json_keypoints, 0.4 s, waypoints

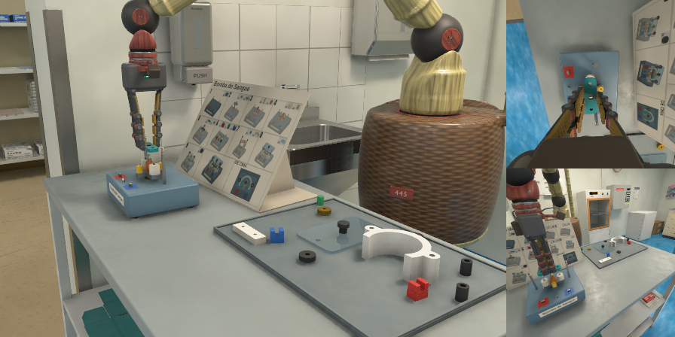R 614 -475 155, 0 0 -100, -92 38 0, 25. Camera 1337 393 401, -76 -58 -28, -61 79 0
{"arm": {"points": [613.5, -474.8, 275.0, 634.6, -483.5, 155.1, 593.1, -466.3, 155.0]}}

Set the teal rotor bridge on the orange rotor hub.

{"arm": {"points": [613.8, -474.5, 257.0, 629.1, -480.5, 137.1, 599.0, -468.3, 137.0]}}
